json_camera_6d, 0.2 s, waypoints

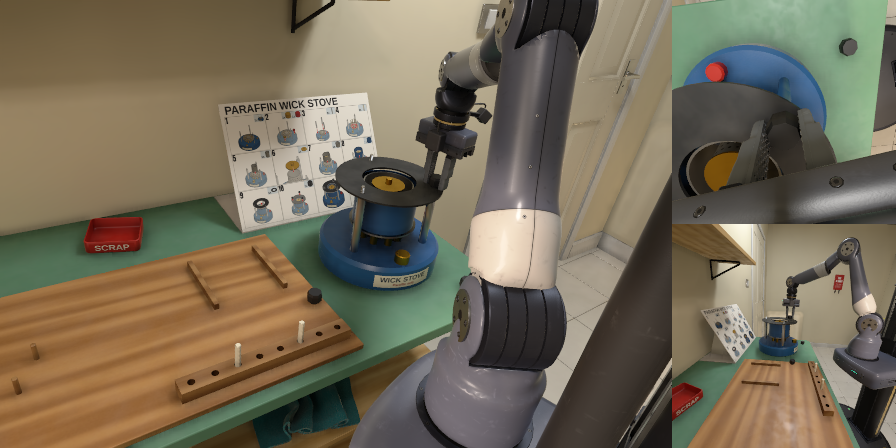R 208 -91 1042, -11 85 51, 68 44 -59, 28. Base. Camera 650, 10 -85 -51
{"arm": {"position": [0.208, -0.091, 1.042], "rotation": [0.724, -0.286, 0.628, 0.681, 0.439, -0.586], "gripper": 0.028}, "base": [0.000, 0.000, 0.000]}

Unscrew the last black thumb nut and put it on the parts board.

{"arm": {"position": [0.209, -0.091, 1.042], "rotation": [0.580, -0.364, 0.729, 0.807, 0.375, -0.456], "gripper": 0.021}, "base": [0.000, 0.000, 0.000]}
